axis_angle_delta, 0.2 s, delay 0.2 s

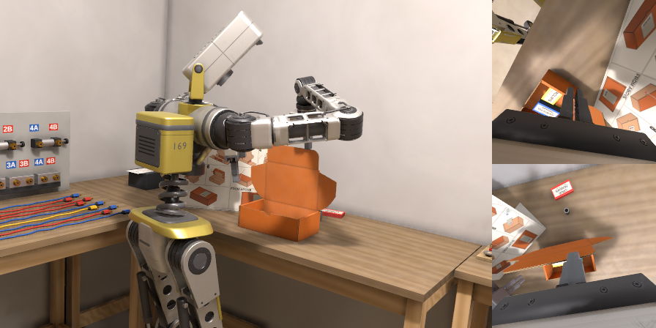R 433 -126 303, 26 7 -96, 25 -97 0, 0. L 300 88 155, 13 -9 -99, 76 65 4, 5. Base. Camera -927 -1347 538, 65 74 -17, 75 -65 7

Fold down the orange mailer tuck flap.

right position: -3.8 -1.1 -3.6; rotation: -0.40 0.91 0.01 0.6
left position: 1.4 3.1 1.5; rotation: 0.06 -0.06 -1.00 39.5; gripper: 0.0
base: 0.0 0.0 0.0
